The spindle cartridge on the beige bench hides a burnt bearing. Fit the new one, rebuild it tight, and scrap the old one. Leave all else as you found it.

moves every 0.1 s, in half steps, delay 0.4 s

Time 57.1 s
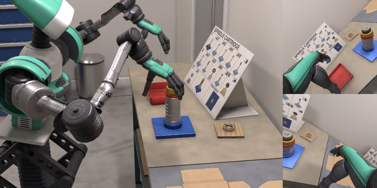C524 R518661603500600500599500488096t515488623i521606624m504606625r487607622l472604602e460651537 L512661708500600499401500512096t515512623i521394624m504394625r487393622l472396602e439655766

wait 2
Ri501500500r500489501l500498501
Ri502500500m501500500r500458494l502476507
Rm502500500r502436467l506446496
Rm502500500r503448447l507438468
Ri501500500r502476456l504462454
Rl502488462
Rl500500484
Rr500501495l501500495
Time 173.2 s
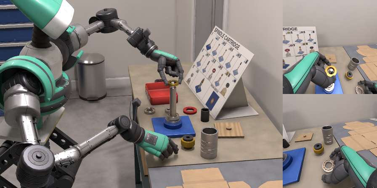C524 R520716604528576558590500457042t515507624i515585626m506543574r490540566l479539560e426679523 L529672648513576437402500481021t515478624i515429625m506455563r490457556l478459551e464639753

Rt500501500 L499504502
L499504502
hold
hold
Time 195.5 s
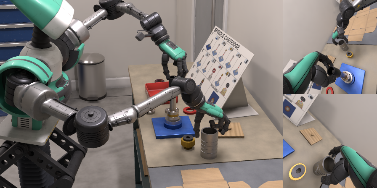C524 R557697600500600500596500528074t515502624i524591625m506592625r490540566l479539559e465660544 L530667648500600500418501557026t515476624i524435626m506435625r490457556l478458551e471619739

L502556501e508514496
L502542501e506512499
L502530501e504508498
L502516501
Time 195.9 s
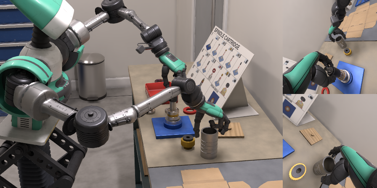C524 R557697600500600500596500528074t515502624i524591625m506592625r490540566l479539559e465660544 L529680648500600500418500557026t515476624i524435626m506436625r490457556l478458551e473623740

hold
hold
hold
Rt500503500i500496500m500497500 L502502501t500485496i499509497m500505498
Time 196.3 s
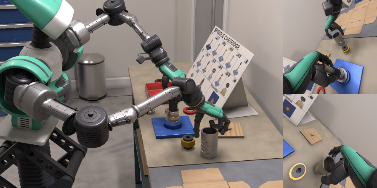C524 R557697600500600500596500528074t515502624i524591625m506592625r490540566l479539559e465660544 L529689648500600500418501557026t515476624i524435626m506436625r490457556l478458551e474625740

Rt500509500i500491500m500491500 L502500501t500495499i500503499m500502499
Rt500512500i500487500m500488500 L502498501t500501500i500499500m500499500
Rt500512500i500487500m500488500 Lt500501500i500498500m500499500
Rt500511500i500489500m500488500 Lt500501500i499498500m500498500
Rt500502500i500499500m501500500 Lt500502500i499498500m500497500
Rt501510499i499496499m500498499r500501498l500500498 Lt500505500i500493500m500493500r500501501l500501501
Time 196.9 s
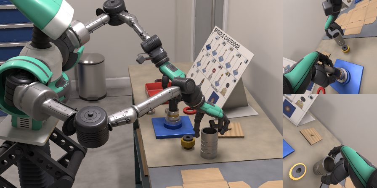C524 R557697600500600500596500528068t515505624i524587625m506588625r490540566l479539559e465660544 L529689648500600500418500557027t515477624i524435625m506436625r490457556l478458551e474626740

Rt501519497i499493499m500495498r500500497 Lt500510500i500488500m500488500r500501502l500500503
Rt501520497i499491499m499492498l501500497 Lt500507500i500490500m500489500r500501505l500501503
Rt502521497i499488499m500489498r500500497 Lt500503500r500501504l501502506
Ri499487499r500500497l501501497 L500500500r500501506
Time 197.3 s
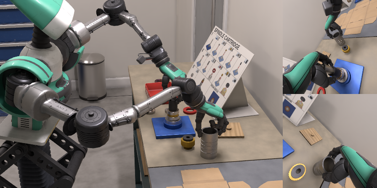C524 R558697600500600500596500528052t515512625i524579626m506579626r490540566l479539559e465660544 L530688648500600500418500557031t515479625i523432626m506433625r490457556l478458551e474626740

Rr500500497 L502498501t499500500i500499500m500498500r500501505l500500503
Rr500500497l500500498 L511492515t500506500i500493500m500493500r500501505l500500502
Rr500500497l500500498 L523482532m500494500r500500502
L531476547i500495500r500500501
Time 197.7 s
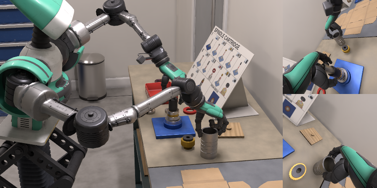C524 R557697600500600500596500528051t515514624i524580625m506580625r490540563l479539557e465660544 L530688648500600500418500557051t515487625i523421626m506421625r490459560l478460555e474626740

L533476554l501500501
Rr499501499l500501499 L519486549500502500500
L498502540502506501500
L475522536502510501500e473516532
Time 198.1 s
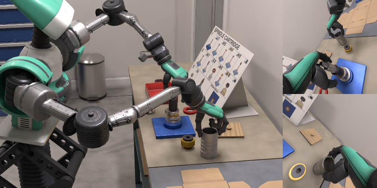C524 R558697600500600500596500528051t515514624i525579626m506579625r491540559l479540554e465660544 L532687651500600500418500557060t515490625i523415626m506415625r490460565l478461559e473626741

Rr500501499l500501499 L457538539500514500500e461524543
L443548546500516500500e451532550
L436554551500518500500
Rr500502499 L436556551500520500500
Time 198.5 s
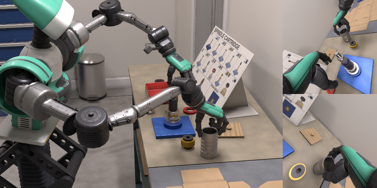C524 R558697600500600500596500528051t515513625i525579626m506579625r490540557l479541552e465660544 L536684662500600500419500559063t515492625i524414626m506415625r490460566l479461559e469629747

L436556551502520501500
L439552548500518503500
L443548543499516502500
L456536534500512500500
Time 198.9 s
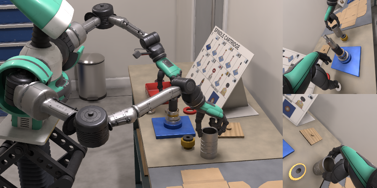C524 R558697600500600500596500528051t515513625i525579626m506579625r490541557l478542551e465660544 L525694671501600500427501568063t515492625i524414626m506415625r490460566l479461559e458636757

L471524523502508501500
L485512511
L495504503499502502500
hold
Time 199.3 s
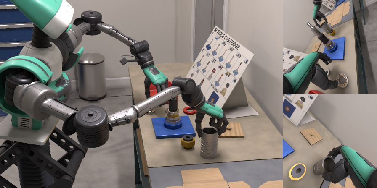C524 R558697600500600500596500528051t515513625i525579626m506579625r490543556l478542551e465660544 L511705682500600500436501577063t515492625i524414626m506415625r490460566l479461559e443645766

hold
L500518503
L499534504
L500538503
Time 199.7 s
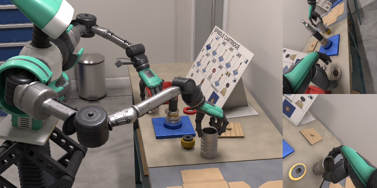C524 R558697600500600500596500528051t515513625i525579626m506579625r490543556l478542551e465660544 L507708685500600500440500580063t515492625i524414626m506415625r490460566l479461559e438648767

L502530501
L500518500
hold
L500500500501500498500
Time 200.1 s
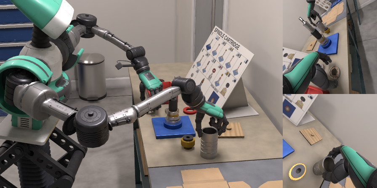C524 R558697600500600500596500528051t515513625i525579626m506579625r490543556l478542551e465660544 L507712685500600499440500580063t515492625i524414626m506415625r490460566l479461559e438648767

hold
hold
hold
hold
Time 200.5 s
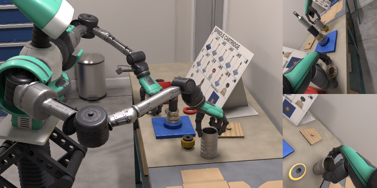C524 R558697600500600500596500528051t515513625i525579626m506579625r490543556l478542551e465660544 L507717685500600500440500580063t515492625i524414626m506415625r490460566l479461559e439648767

Lt499499500
L497500500
hold
Rt503522496i498488498
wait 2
Lt500495500i500505500m500506500
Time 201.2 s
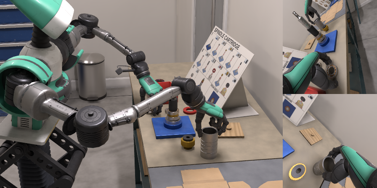C524 R558697600500600500596500528051t515513625i525579626m506579625r490543556l478542551e465660544 L507717685500600500440500580063t515492625i524414626m506415625r490460566l479461559e439648767

Lt500489500i500510500m500511500
Lt500489500i500511500m500512500
Lt500489500i500512500m500512500
Lt501490500m500502500
Lt501501500i500501500m500501500
Lt501493499i500503499m500503499l500500499
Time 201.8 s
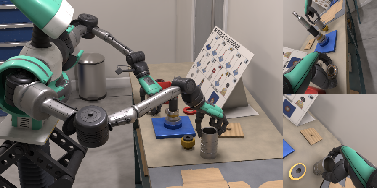C524 R557697600500600500596500528051t516514624i524579626m506579625r490543556l478542551e465660544 L507717686500600500440500580050t514487625i524421626m506422625r490460566l479461559e439648767

Lt501486497i499507498m500508498r500500497l500500497
L500502500t502479496i499510498m500510497
Lr500500497
Lt502478495i499512498m500510497r500500497l501499498
Ll501499498
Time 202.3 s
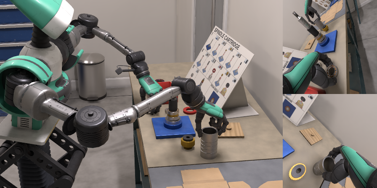C524 R558697600500600500596500528051t516514624i524579626m506579625r490543556l478542551e465660544 L507717686500600500440500580041t515484625i524427626m506428625r490460566l479461559e439648767

Lr500500497l501499498
Lr500500497l500500498
hold
Lr500499497l500500498
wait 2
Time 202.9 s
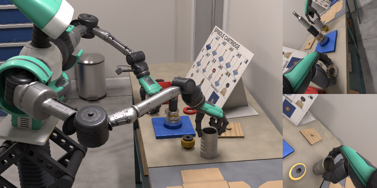C524 R557697600500600500596500528051t516514624i524579626m506579625r490543556l478542551e465660544 L507717686500600500440500580039t515482624i524428626m506429625r490460561l479460555e439648767

L500480500r499499499l500499499
L500456500
L500430500500496500500
L498414499499492502500r500498499l500499499
L499404494500492500500
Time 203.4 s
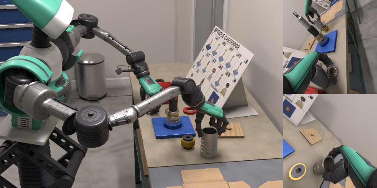C524 R557697600500600500596500528051t516514624i524579626m506579625r490543556l478542551e465660544 L507717686500600500440500580039t515482624i524428626m506429625r491459557l479460552e439648767

L504404493500492500500
L512408479502490501500
L521414463502490501500
L529426446500488500500
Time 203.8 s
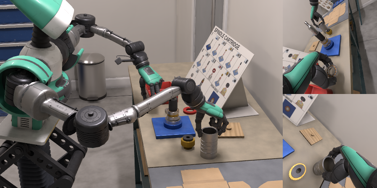C524 R558697600500600500596500528051t516513624i524579626m506579625r490543556l478542551e465660544 L507703685500600500437500578039t515482624i524428626m506429625r490458556l478458551e436648768

Rt501521496i498488498m500491498 L534436437500486500500e570446462
L538442433500488500500e570436454
L539444431500490500500
L539444428498490499500
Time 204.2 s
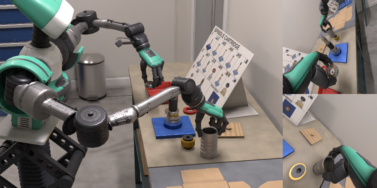C524 R557697600500600500596500528051t516513624i524579625m506579625r490543556l478542551e465660544 L510683681500600500432500573039t515482624i524428626m506429625r490457556l478458551e442643766

L538446430498488499500
L534452437498488499500
L528460448498490499500
L523478460500492497500
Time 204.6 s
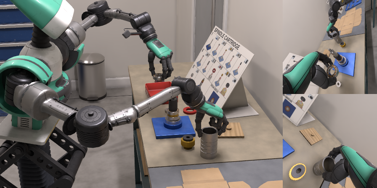C524 R558697600500600500596500528051t516513624i524579625m506579625r490543556l478542551e465660545 L518670667500600501426499567039t515482624i524428626m506429625r490457556l478458551e458630756

L518498469501494498500
L511516481500494500500e511492481
L505526491e502496494
L501518498e502504501
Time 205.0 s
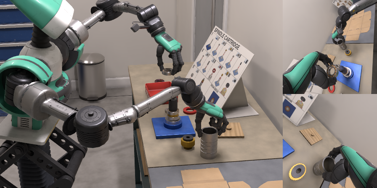C524 R558697600500600500596500528051t515513624i524579625m506579625r490543556l478542551e465660545 L526660653499600500420500561039t515482624i524428626m506429625r490457556l478458551e468621744

L500506500
hold
hold
L500516500
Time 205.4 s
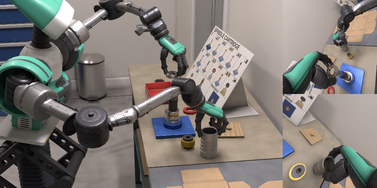C524 R558697600500600500596500528051t516513624i524579625m506579625r490543556l478542551e465660544 L529663648499600500418499557039t515482624i524428626m506429625r490457556l478458551e472619739

L502534501
L502540501
L502538501
L500532500
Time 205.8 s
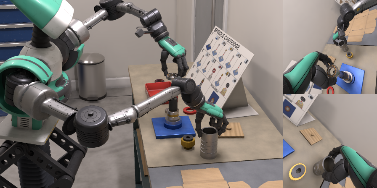C524 R558697600500600500596500528051t516513624i524579625m506579625r490543556l478542551e465660544 L529664648500600500418500557039t515482624i524428626m506429625r490457556l478458551e472620739

L498524499
L498512499
hold
hold
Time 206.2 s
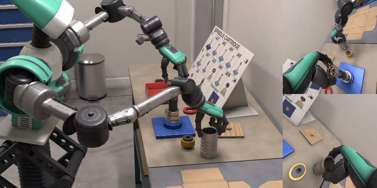C524 R558697600500600500596500528051t515513624i524579625m506579625r490543556l478542551e465660544 L529672648500600500418500557039t515482624i524428626m506429625r490457556l478458551e473623740

L500514500
L500530500e502506501
L500536500e502506501
L500534500e503506500
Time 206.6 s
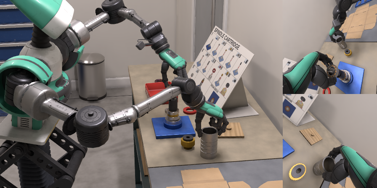C524 R558697600500600500596500528051t515513624i524579625m506579625r490543556l478542551e465660544 L529675648500600500418500557039t515482624i524428626m506429625r490457556l478458551e473624740

L499528502
L500520500
L500512500
hold
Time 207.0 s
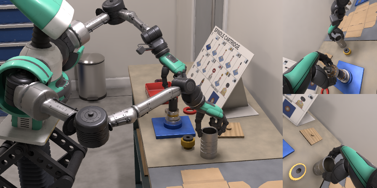C524 R558697600500600500596500528051t515513624i524579625m506579625r490543556l478542551e465660544 L529681648500600500418500557039t515482624i524428626m506429625r490457556l478458551e474625740

hold
L499504502t501489499i499506499m500505499
Rt500521497 L499502502t500499500i500500501m500501500
Lt500501500i500499500m500499500
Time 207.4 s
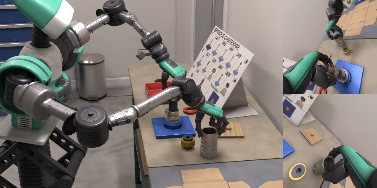C524 R557697600500600500596500528051t516513624i524579625m506579625r490543556l478542551e465660544 L529685648500600500418500557039t515483624i524428626m506429625r490457556l478458551e474626740

L500502500t500501500i500498500m500498500
Lt500502500i500498499m500498500
Lt500502500i500497500m500497500
Lt500508500i500490500m500490500r500502504l500502503
Lt500509500i500489500m500488500r500501503l500501503
Lt500505500r500502507l501502506
Lr500500504l500501504
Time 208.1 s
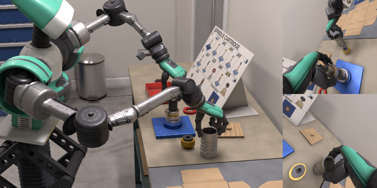C524 R557697600500600500596500528051t515513624i524579625m506579625r490543556l478542551e465660544 L529685648500600500418500557044t515485624i524426626m506427625r490457556l478458551e474626740

R500496500 L500496503t500501500i499497500m500497500r500500504l500500503
R500476500 L510490516t500505500i499494500m500494500r500500502l500500502
R499452502 L523484532r500500502
R495432509 L533476548
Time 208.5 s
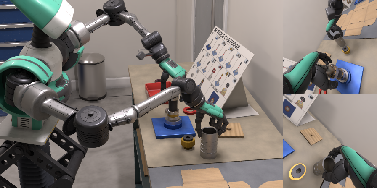C524 R558697600500600500596500528051t515513624i524579625m506579625r490543556l478542551e465660544 L529685648500600500418500557063t515493624i524415626m506415625r490459561l478460555e474626740

R488424521 L535476558r500501502l500500501
R482428534500494500500 L532496558
R477436543500490500500 L527520551e486514520
R472436552500488500500 L526546550500498500500l501501501e487516518
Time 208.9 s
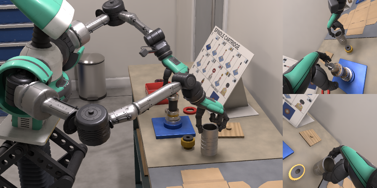C524 R558691600500600500596500528051t514513624i524579625m506579625r490543556l478542551e465658545 L533683652500600500418500557073t515497624i523409626m507409625r490459564l478460558e473627742

R466428560500488500500 L526564553
R463422566500488500500 L526572556
R462422567500488500500 L525574557
R463422566500488500500 L524570556501498498500
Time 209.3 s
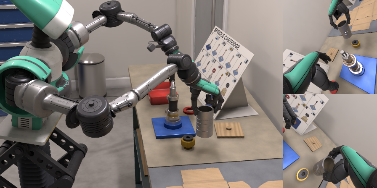C524 R553678607500600500595500533051t514513624i524579625m506579625r490543556l478542551e467653546 L540684665500600500418500557074t515498624i523409626m506409625r490460566l478460559e469630747

R465422564500488500500 L521562549
R465422564500488500500 L516548537
R463422563500488500500t502522497 L511532525
R462422565500488500500 L504514511
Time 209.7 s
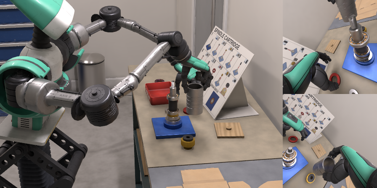C524 R546664620500600500592500540051t514513624i524579625m506579625r490543556l478542551e470646551 L545698675499600500418499557074t515498624i523409626m506409625r490460566l479461560e467636750

R463426563500488500500 L499502504
R468440557500486500500
R473458548500484500500
R478490536500486500500
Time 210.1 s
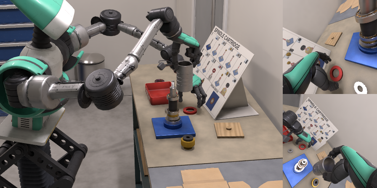C524 R538646635500600500587500549051t514513624i524579625m506579625r490543556l478542551e473637559 L549709684500600500417500556074t515498624i523409626m506409625r490460566l479461560e467641752

R484518526502492501500
R491536514502494501500
R496534505
R497520500
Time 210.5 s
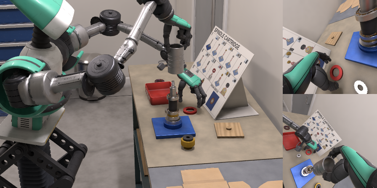C524 R531635647500600499581500558051t515513625i524579625m506579625r490543556l478542551e475630568 L549709684500600500417500556074t515498624i523409626m506409625r490460566l479461560e467641752

hold
hold
hold
hold
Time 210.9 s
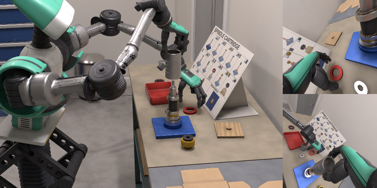C524 R530643650499600500579501561051t515513625i524579625m506579625r490543556l478542551e476633568 L549709684500600500417500556074t515498624i523409626m506409625r490460566l479461560e467641752

R500514500 L498518499e503496497
R500534500e501528490 L498534499
R498550499 L498536499
R498558499 L497532500
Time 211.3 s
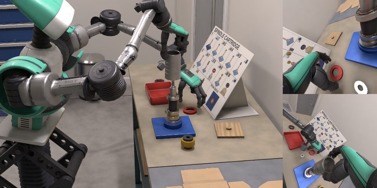C524 R529643650499600500579501561051t515513625i524579625m506579625r490543556l478542551e476634568 L549709684500600500417500556074t515498624i523409626m506409625r490460566l479461560e467641752

R500552500 L500516500
R497542500
R497530500
R497520500
